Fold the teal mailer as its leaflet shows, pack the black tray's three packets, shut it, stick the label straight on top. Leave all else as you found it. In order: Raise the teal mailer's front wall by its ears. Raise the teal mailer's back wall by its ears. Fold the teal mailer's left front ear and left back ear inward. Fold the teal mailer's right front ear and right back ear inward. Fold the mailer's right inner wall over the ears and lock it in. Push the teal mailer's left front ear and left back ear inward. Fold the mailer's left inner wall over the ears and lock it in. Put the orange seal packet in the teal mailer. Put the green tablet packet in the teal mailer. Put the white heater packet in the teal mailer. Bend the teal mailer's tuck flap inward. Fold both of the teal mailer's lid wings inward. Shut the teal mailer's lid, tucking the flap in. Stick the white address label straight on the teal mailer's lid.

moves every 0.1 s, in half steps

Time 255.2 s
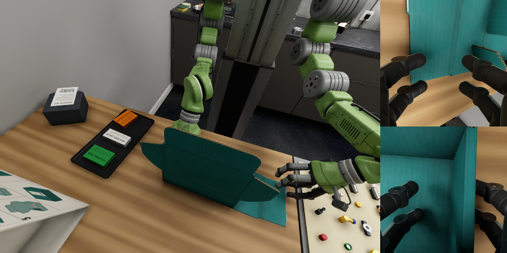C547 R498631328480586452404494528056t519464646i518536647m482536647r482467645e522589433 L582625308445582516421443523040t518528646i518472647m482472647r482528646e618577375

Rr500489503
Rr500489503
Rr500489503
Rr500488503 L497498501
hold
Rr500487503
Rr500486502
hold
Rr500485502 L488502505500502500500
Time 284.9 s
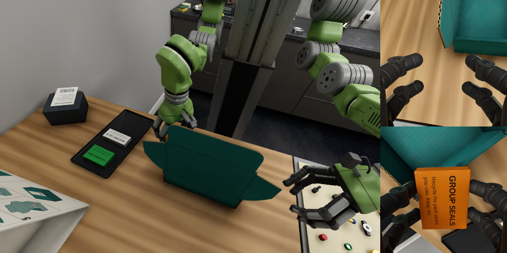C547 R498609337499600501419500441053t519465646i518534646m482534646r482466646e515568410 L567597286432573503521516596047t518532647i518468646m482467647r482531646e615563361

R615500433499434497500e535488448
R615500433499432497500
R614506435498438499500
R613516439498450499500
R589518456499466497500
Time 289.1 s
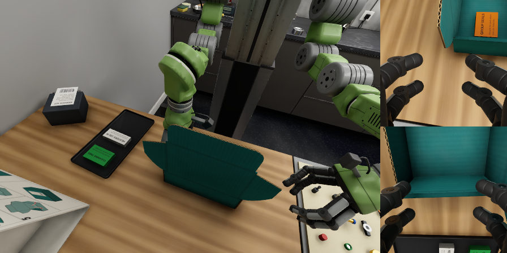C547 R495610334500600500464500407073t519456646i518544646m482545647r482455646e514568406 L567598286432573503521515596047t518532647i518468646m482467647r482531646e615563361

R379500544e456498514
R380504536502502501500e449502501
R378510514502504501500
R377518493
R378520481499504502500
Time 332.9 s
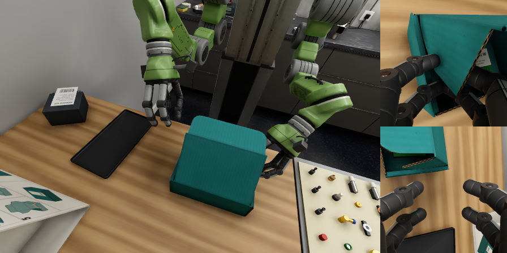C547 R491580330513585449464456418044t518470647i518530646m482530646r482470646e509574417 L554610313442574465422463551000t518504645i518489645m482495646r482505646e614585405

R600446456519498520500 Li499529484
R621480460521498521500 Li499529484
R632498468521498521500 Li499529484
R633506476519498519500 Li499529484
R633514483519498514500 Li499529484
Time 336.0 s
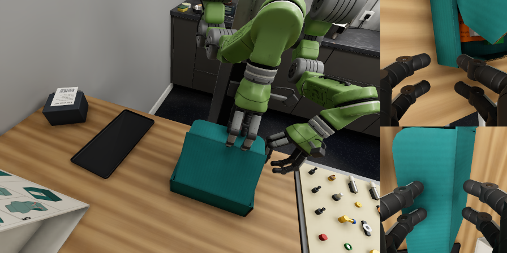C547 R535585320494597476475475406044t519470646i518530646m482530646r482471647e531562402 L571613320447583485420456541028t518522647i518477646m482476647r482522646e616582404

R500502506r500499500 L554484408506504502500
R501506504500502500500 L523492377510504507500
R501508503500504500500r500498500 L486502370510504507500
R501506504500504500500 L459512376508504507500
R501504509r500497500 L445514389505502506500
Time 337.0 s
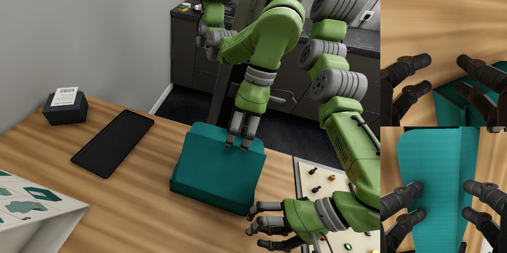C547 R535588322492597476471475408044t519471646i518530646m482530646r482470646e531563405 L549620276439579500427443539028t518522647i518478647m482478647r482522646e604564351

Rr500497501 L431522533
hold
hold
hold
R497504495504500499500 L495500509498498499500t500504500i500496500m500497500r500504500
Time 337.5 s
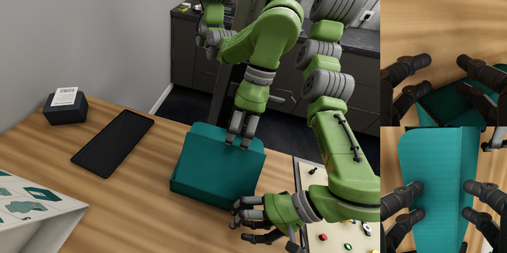C547 R536588322492597476470475408044t519471646i518530646m482530646r482468647e531564406 L541623279439579499427444539028t518522647i518478647m482478647r482522646e600567354

R495508494507502498500 L488498519
R496514499505502497500r500501500 L487500521497500501500i500497500
R497522501 L491500516
R497526501r500502500
R498524499r500502500
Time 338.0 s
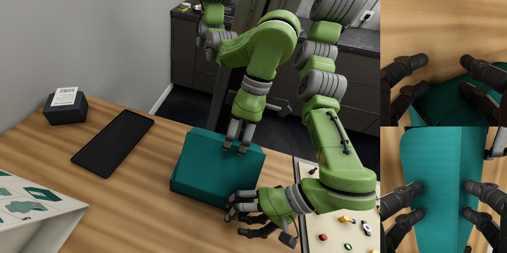C547 R535593322493598480469478407044t519471646i518530646m482530646r482468647e531564404 L538623283438579497427444540035t518526647i518475647m482475647r482526646e600570358

R497526495
R497528491r500503500
R495530490
R496532492497500501500i500499500m500499500r500503500
R499536502479500506500t500504500i500493499m500493499r500507499
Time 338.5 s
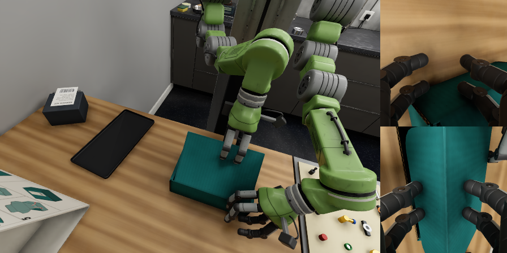C547 R534600319492597478469476408045t519469646i518530646m482530646r482468647e531568403 L538624283438579497427444539035t518526647i518475647m482475647r482526646e600570358

R504538514460500513500t500506499i500491498m500491498r500509498
R506538523458500514500t500506499 L500498506r500500501
R505536525465498512500i500495499m500495499
R504534520474498509500t500502500i500498500m500497500r500502500
R503532516484500505500t500501500i500499500m500499500r500500499
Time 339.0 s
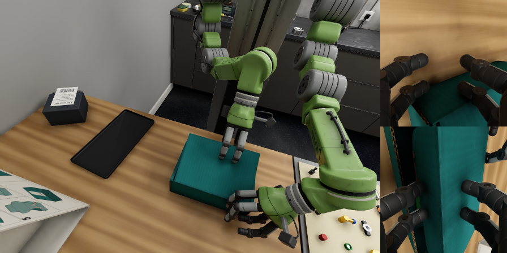C547 R535608323484586451473448419039t519472646i518527646m482527646r482472646e531587422 L539623283438579498427444539035t518526647i518475647m482475647r482525647e600570358

R503520509491500503500t500499500i500500501r500499500
R501508504m500500501r500499500
Ri500501500r500499500
Ri500499500
Rt500503500m500498500r500502500 Lr500500499
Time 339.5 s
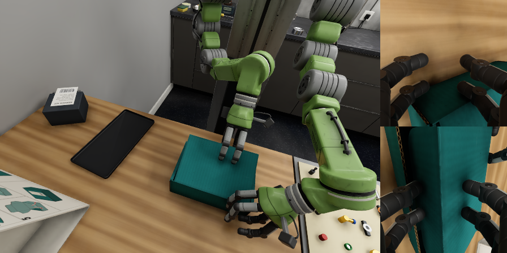C547 R536610324483583448474445421044t519469646i518529646m482529647r482469646e531589426 L539623283438579498427444539035t518526647i518475647m482475647r482525647e600570358

Rt500504500i500496500m500496499r500504500
R499502502503500499500i500497499m500497499
R501504511516500495500t500501500i500499500m500499500r500501500
R502508520530500491500t500499500i500501500m500501501r500498500
R504510522535500490500t500498500i500501500m500501500r500497500
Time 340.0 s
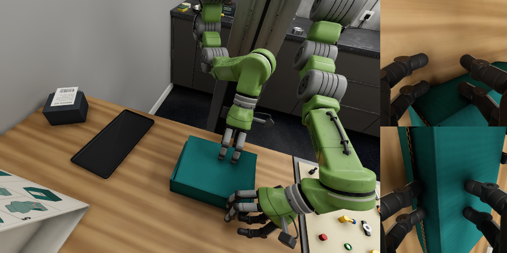C547 R536612326487591460472458414046t519469647i518531647m482532647r482469646e531586422 L538624283438579498427444539035t518526647i518475647m482475647r482525646e600570358

R505514518533500489500t500497500i500501500m500501500r500497500 L499496502
R502518513531500489500t500496500i500501500r500496500 L501486498
R501522511528500490500t500494500i500505500m500505500r500494500 L504472495
R500522506525500493500t500495500i500507499m500507499 L506450494
R501520504521500494500t500496500i500507499r500496500 L507436498
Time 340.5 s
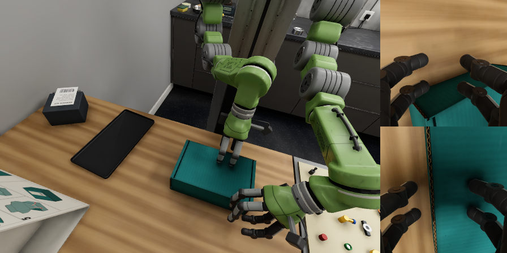C547 R537617329494599484470483406059t519463647i518537646m482538647r482463646e530578414 L539616281438579497427444540035t518526647i518475647m482475647r482525646e600567358

R501512504i500506500m500505499 L504452501
Rm500504500 L501482503
R499506502 L499498502
hold
Rm500501501
Ri500502501
R499496502t500506500i500495501m500495501r500506500 Lt500495500i500505500m500505500r500496501
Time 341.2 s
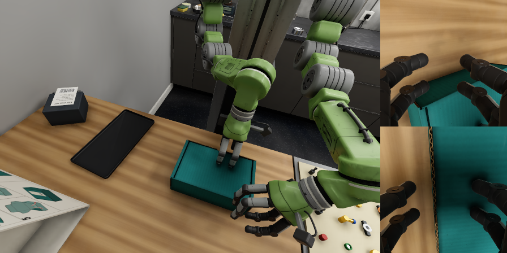C547 R537617330496599486469485406062t519461647i518540646m482540646r482461646e530577412 L540612282438579498427444540035t518526647i518475647m482475647r482525646e600565357

R499480502t500511500i500489501m500489501r500511500
R497456501t500512500i500488500m500488500r500512500 Lt500495500i500505500m500505500r500496500
R494434505t500510500i500488500m500488500r500511500e500470487 Lt500495500i500505500m500505500r500494500
R474438504t500505500i500494500m500494500r500505500e492472485 Lt500495500i500505500m500505500r500494500
R438460497t500503500i500495500m500494500r500504500e478480485 Lt500495500i500505500m500505500e499500497
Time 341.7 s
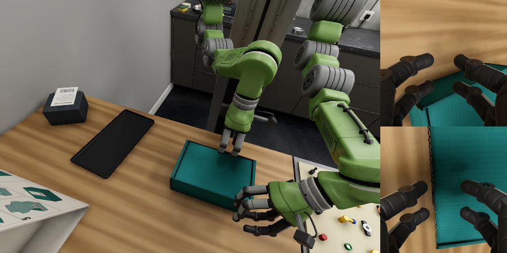C547 R535606330496599487469486406035t519476647i518526647m482527647r482475647e530572410 L540612281438579498427444540020t518518647i518482647m482482647r482519647e600564357

R411480491t500503499i500496499m500496499r500503499e468492482 L497488518506500500500t500495500i500505500m500505500r500494500
R398488491t500507499i500491498m500491498r500509498 L488468545517500499500t500495500i500505500m500505500r500494500
R392486491497498501500t500501500i500498500m500498500r500502500 L484450566525500499500t500495500i500505500m500506500r500494500
R387486492494496505500t500498501r500499501 L483446574527502500500t500495500i500505500m500506500r500494500
R382484488489496507500i500503501 L487456576527502500500t500495500i500505500m500506500r500494500
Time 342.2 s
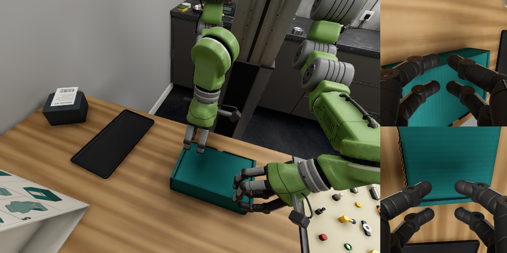C547 R511603327496599486470485406025t519480646i518521646m482521646r482480646e520570407 L537605291438578507427440532007t518511647i518488647m482488647r482511647e600561361

R374486488487494508500e476504490 L493476575525502499500t500495500i500505500m500506500r500494500e499494523
R363488491484492510500m500501500 L498494560519502500500t500495500i500505500m500505500
R353494496482492509500 L499500531t500496499i500505498m500506498r500494498
R345498506480492511500 Lt500488494i500517492m500517491r500482491
R340500517477492512500 Lt500495497i500508496m500508496r500491496
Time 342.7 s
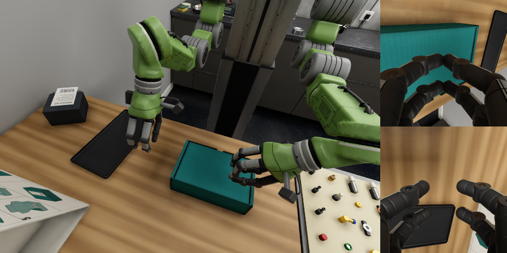C547 R471600325490595472479470407030t519477647i518523647m482523647r482478647e506573407 L536601305439577519427436523000t518505647i518493647m482494647r482506647e600560365

R333500532477490514500 Lt500496498i500506498m500507497r500493497
R333500546477490514500 Lm500506498
R336500564477490514500 Lt500496498r500494497
R342502578475490513500 Lt500497498m500506497
R352502592474488515500 Li500505497
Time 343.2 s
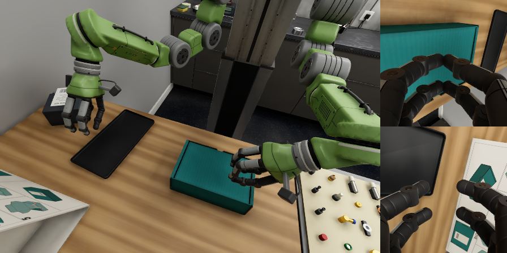C547 R427601338485586452491450414030t519477647i518523647m482523647r482477647e489577416 L536601305439577520427436523000t518505646i518493647m482494647r482506647e600560365

R362502606476490516500
R380500618477490514500 Li500505498
R398500625477490514500 Lm500505497r500494497
R418504628477490514500 Li500505498r500495497
R435508628479492512500 Lm500505498
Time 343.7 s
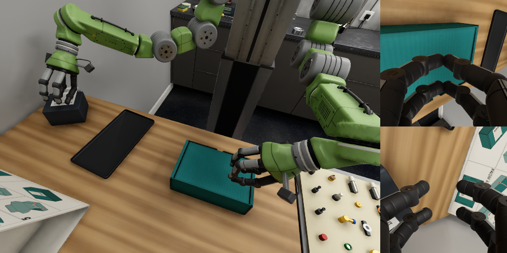C547 R396601368481572433507433426030t519477647i518523647m482523647r482477647e478581434 L536601305439577520427436523000t518506646i518493647m482494646r482506647e600560365

R451512623482492511500 Lt500497499m500505498
R465516619482492509500 Li500504498r500495498
R479518615485492508500
R489516610485494508500
R495514603487494508500
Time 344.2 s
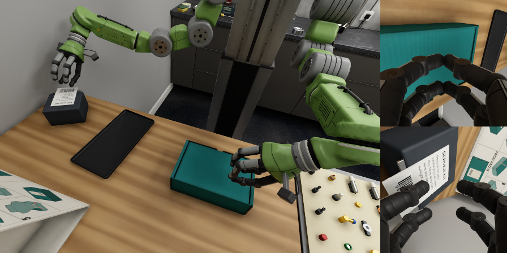C547 R387605397481560422517424437030t519477647i518523647m482523647r482477647e475583449 L536601305439577520427436523000t518506646i518493646m482494646r482506646e600560365

R502514601487494507500
R505510577490496505500
R505506537495498503500 Lt500498498m500504498r500496498
hold
hold
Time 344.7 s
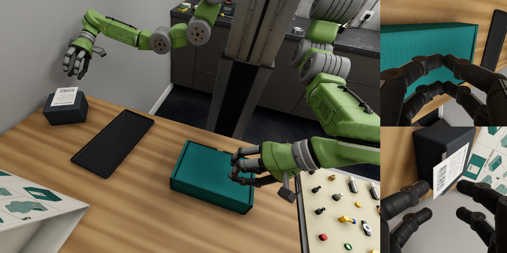C547 R387608415481552416523419445030t519477647i518523647m482523647r482477647e475584456 L536601305439577520427436523000t518506646i518493646m482494646r482506646e600560365

hold
Lt500497499
R503496503
R503494505 L503496503
L505496504
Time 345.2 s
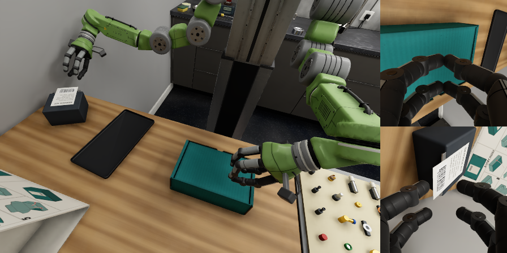C547 R387607415481552417522420445030t519477647i518523647m482523647r482477647e475584456 L536601305439577520427436523000t518506646i518493646m482494646r482506646e600560365

R504496501
hold
L502498501
Li500503499
R500512494 Lr500496498
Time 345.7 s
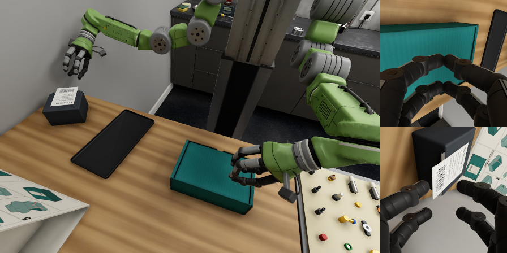C547 R387607415481552417522420445030t519477647i518523647m482523647r482477647e475584456 L536601305439577520427436523000t518506646i518493646m482494646r482506646e600560365

R495530484498498499500
R494536473499498497500 Lt500498499
R493532469499500497500 Lm500503498
R496524467498500499500
R499514468
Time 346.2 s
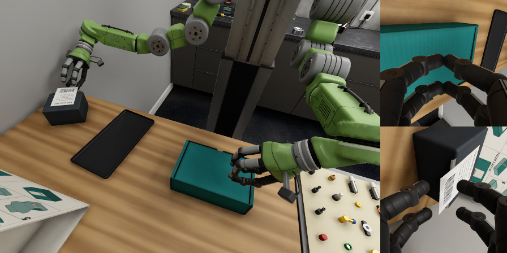C547 R385616407483551416522418446030t519477647i518523647m482523647r482477647e473585454 L536601305439577520427436523000t518506646i518493646m482493646r482506646e600560365

R503506470
R504500474
R502498480
R502498488
R502498494
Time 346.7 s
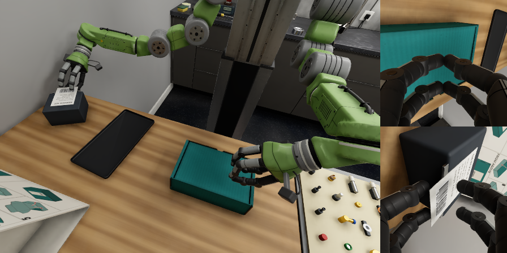C547 R385617401483551416522419446030t519477647i518523647m482523647r482477647e473586451 L536601305439577520427436523000t518506646i518493646m482493646r482506646e600560365

hold
hold
Rt500503500i500498500m500498500r500502500
Rt500506500i500495500m500495500r500505500 Lt500497499
R501496503r500505500
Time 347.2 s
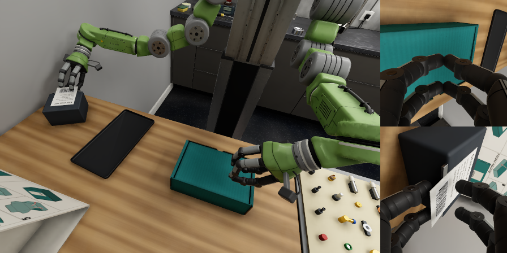C547 R385617401483551416522419446023t519481647i518520647m482520647r482480647e473586451 L536601305439577520427436523000t518506646i518493646m482493646r482506646e600560365

Rt500506500i500495500m500495500r500505500
Rt500506500i500495500m500495500r500505500 Lr500497499
Rt500506500i500495500m500495500r500505500
Rt500506500i500495500m500495500r500505500
Rt500506500i500495500m500495500r500505500
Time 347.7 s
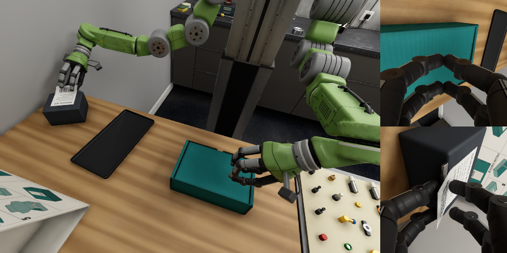C547 R385617401483551416522419446008t519490647i518513647m482513647r482487647e473585451 L536601305439577520427436523000t518506646i518493646m482493646r482506646e600560365

Rt500506500i500495500m500495500r500505500
Rt500501500i500495500m500495500r500505500
Rt500500499i500499500m500495500r500506500
Rm500495500r500501499
R503498503t500506498i500494497m500497498r500504498
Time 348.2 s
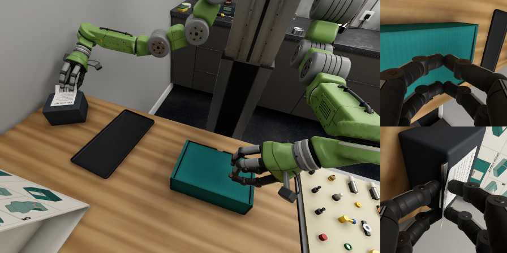C547 R385616401483551416522419446006t519490647i518512648m482507647r482492647e473585451 L536601305439577520427436523000t518506646i518493646m482493646r482506646e600560365

R503498505t500510497i500487495m500492496r500508496
R500498506t500514494i500481491m500487492r500516492 Lt500498499
R500496506t500513494i500478490m500485492r500519490
R500494506i500478489r500519490
R500496508t500507497i500477489r500520490
